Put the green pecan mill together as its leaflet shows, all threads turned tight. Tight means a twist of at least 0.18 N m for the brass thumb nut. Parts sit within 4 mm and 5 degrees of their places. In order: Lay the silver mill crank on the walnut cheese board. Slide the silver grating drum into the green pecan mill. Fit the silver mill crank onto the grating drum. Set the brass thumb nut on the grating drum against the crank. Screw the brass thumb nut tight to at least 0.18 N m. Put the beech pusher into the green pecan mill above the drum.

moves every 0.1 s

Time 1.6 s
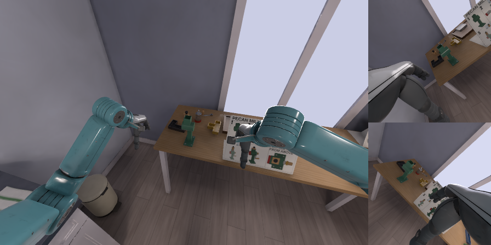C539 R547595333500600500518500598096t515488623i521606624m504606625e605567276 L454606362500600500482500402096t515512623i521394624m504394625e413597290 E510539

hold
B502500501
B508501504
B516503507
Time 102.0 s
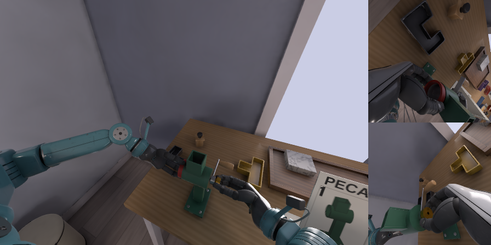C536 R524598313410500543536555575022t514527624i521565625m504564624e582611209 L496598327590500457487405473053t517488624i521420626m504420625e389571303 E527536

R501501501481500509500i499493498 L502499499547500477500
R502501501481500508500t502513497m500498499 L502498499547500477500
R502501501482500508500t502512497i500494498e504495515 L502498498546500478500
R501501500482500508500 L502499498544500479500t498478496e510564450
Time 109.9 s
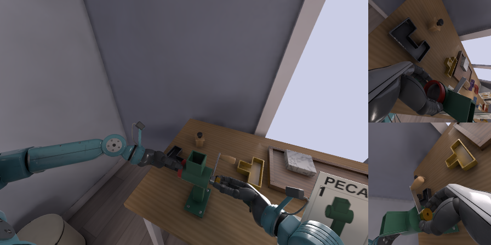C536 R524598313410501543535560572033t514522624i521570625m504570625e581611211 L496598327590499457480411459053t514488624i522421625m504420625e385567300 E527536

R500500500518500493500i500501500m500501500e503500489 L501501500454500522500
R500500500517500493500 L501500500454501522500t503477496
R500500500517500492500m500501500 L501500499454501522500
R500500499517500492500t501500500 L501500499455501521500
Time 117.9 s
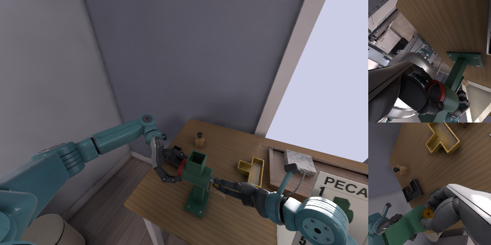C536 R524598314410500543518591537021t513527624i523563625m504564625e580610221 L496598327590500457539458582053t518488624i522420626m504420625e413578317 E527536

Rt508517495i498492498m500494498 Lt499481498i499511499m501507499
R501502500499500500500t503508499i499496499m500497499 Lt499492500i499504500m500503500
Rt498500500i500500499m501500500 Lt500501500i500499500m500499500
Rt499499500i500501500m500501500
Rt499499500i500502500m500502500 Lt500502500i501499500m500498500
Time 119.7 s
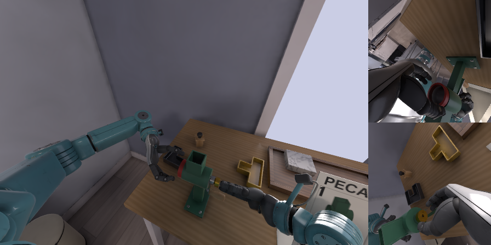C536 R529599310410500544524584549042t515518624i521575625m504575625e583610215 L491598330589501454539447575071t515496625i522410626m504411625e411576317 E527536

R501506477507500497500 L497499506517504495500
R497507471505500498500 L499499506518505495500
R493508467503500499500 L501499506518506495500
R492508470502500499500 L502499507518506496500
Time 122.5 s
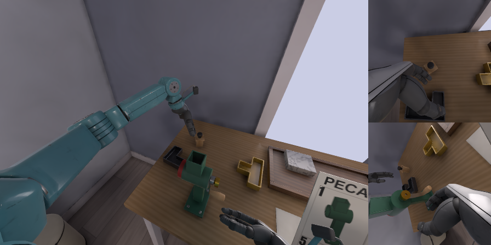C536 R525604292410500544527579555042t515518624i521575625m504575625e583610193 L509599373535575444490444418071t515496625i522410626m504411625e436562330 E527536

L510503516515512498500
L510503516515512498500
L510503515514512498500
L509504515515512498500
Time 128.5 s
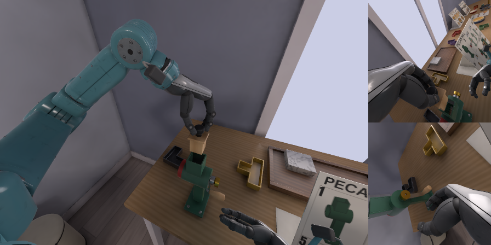C536 R525604292410500544527579555042t515518624i521575625m504575625e583610193 L507555322512597478411501454020t515470624i521436625m504435625e419548329 E527536

L498513491499503500500
L500507497
L500501499499501500500
hold
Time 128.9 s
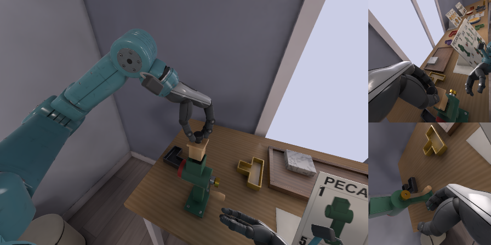C536 R525604292410500544527579555042t515518624i521575625m504575625e583610193 L507558321512597477410501456020t515470624i521436625m504435625e418550328 E527536

hold
L500503500
L500507499501500500500
L500512499
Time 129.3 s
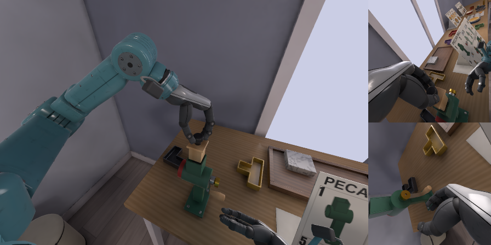C536 R525604292410500544527579555042t515518624i521575625m504575625e583610193 L507560321512597477410501456020t515470624i521436625m504435625e417551328 E527536

L500516499
L500520500
L500521500
L500520500
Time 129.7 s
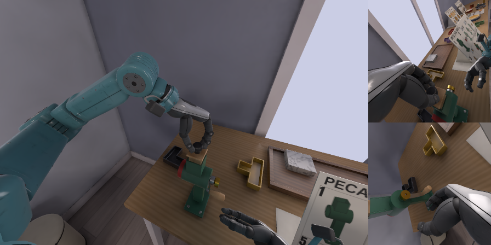C536 R525604292410500544527579555042t515518624i521575625m504575625e583610193 L507568320512597477410501456020t515470624i521436625m504435625e415555326 E527536

L500516500
L500509500
hold
L500501500501499500500
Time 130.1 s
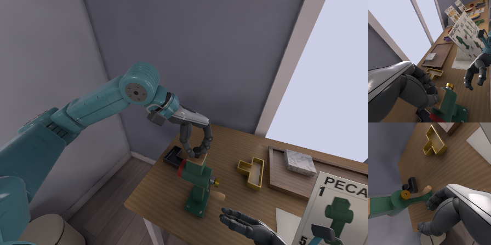C536 R525604292410500544527579555042t515518624i521575625m504575625e583610193 L507571321512597478410501456020t515470624i521436625m504435625e414557325 E527536

L500500500t500489497i500507498m501505498
hold
Lt500491498i500505499m501504499
Lt500497500i500502500m500501500
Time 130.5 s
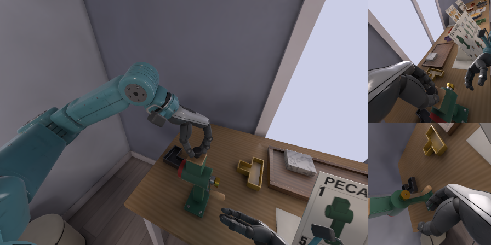C536 R525604292410500544527579555042t515518624i521575625m504575625e583610193 L507571321512597478410501455021t515471624i521436625m504434625e414557325 E527536

Lt500501500i500499500m499499500
Lt500501500i499499500m499499500
Lt500502500i499498500m500498500
Lt500502500i500497500m500497500
Lt500506500i500494500m500494500
Lt500509500i500491500m500492500
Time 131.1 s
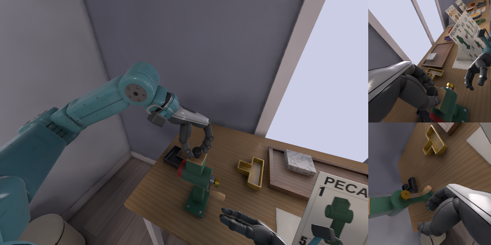C536 R525604292410500544527579555042t515518624i521575625m504575625e583610193 L507571321512597478410501455031t515476625i521431625m504429626e414557325 E527536

Li500493500
hold
hold
hold
L499498501
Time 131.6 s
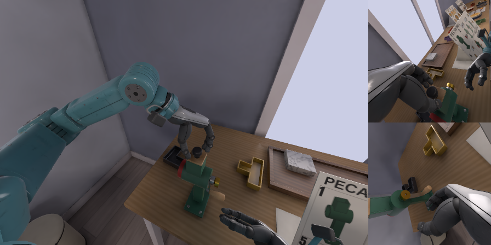C536 R525604292410500544527579555042t515518624i521575625m504575625e583610193 L507571321512597478410501455042t515482625i521425625m504424626e414557325 E527536

L498489503
L497477505
L496464508
L495455510
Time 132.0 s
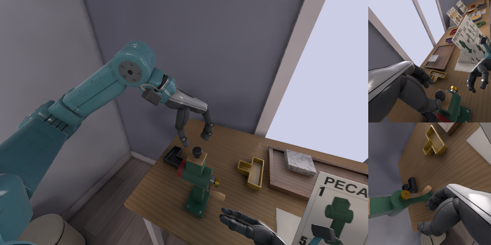C536 R525604292410500544527579555042t515518624i521575625m504575625e583610193 L505560323512597478411501455042t515482625i521425625m504424626e415553327 E527536

L495456510
L496464508
L498479504
L499493501
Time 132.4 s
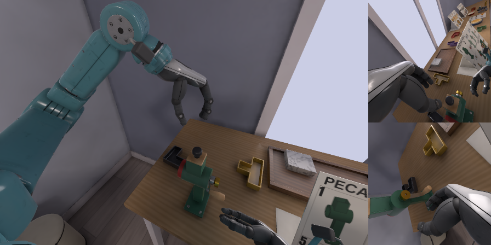C536 R525604292410500544527579555042t515518624i521575625m504575625e583610193 L504547326512597478410501456042t515482625i521425625m504424626e419546329 E527536

hold
hold
L500500500
hold
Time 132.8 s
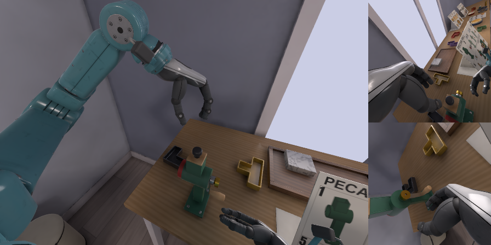C536 R525604292410500544527579555042t515518624i521575625m504575625e583610193 L504547326512597478410501455042t515482625i521425625m504424626e419546329 E527536

hold
hold
hold
hold
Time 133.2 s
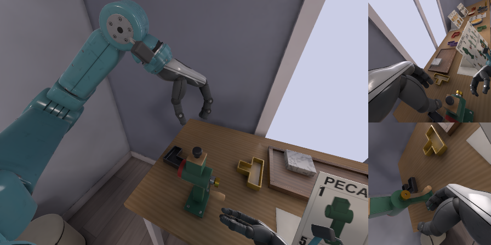C536 R525604292410500544527579555042t515518624i521575625m504575625e583610193 L504547326512597478410501455042t515482625i521425625m504424626e419546329 E527536

done
